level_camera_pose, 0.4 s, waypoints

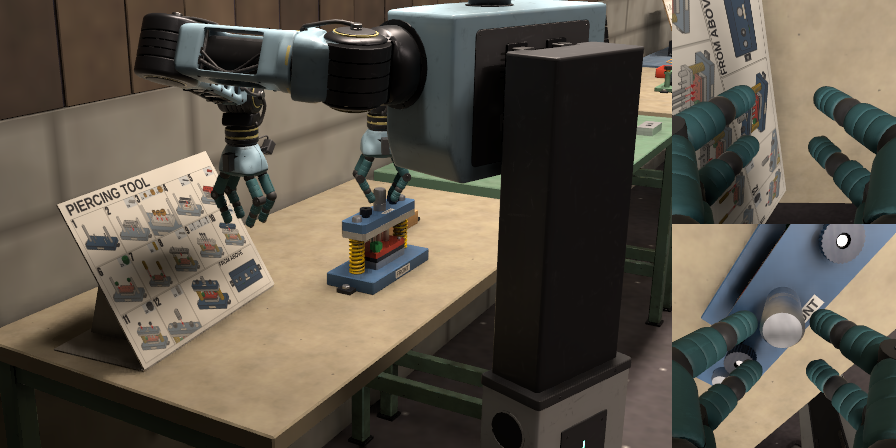R 87 488 1754, 0 100 0, 99 0 11, 31, tips 18 -24 131, 19 23 131, -19 23 131, -19 -23 131. L -170 476 1568, 0 100 0, 85 0 -53, 34, tips 18 25 131, 19 -25 131, -19 -25 131, -19 25 131. Base. Camera 665, 0 30 95, 100 1 0
R522622689500600500599500511031t500500500i500500500m500500500r500500500 L458619642500600500585500447034t500500500i500500500m500500500r500500500 B500500500

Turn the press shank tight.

R522622689500600500599500512014t500512500i500488499m500489500r500512500 Li500501500m500501499r500499500
